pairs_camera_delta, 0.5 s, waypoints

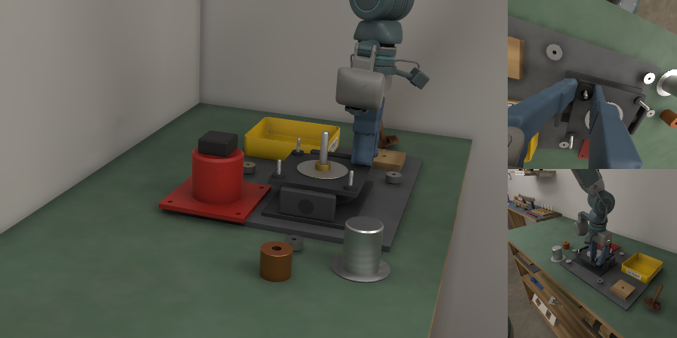R 172 -20 1214, -8 97 24, -31 20 -93, 26. Camera 488, 4 -93 -36

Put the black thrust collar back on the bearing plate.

position x=-5 y=-49 z=-24 rotation rx=+0.1 ry=+0.0 rz=+0.0 grip=-26
